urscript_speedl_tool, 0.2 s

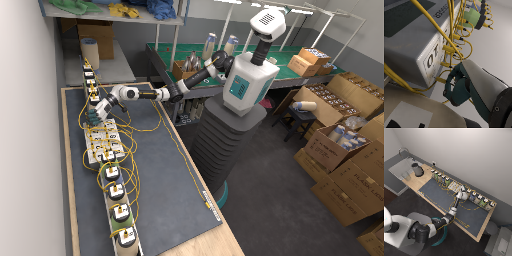R -374 731 702, -87 39 -30, 31 -2 -95, 0, tips 17 38 106, 19 52 108, 7 46 62, -10 43 56, -22 42 51. Base. Camera 870, 15 68 71, 98 -21 0

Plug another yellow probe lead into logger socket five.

speedl(in_tool([0.016, 0.002, 0.004, 0.00, 0.00, 0.00]), a=5)
rq_move(255)
set_thumb([0.000, 0.000, 0.000])
set_index([0.000, 0.000, 0.000])
set_middle([0.000, 0.000, 0.000])
set_ring([0.000, 0.000, 0.000])
set_little([0.000, 0.000, 0.000])
set_base([0.000, 0.000, 0.00])
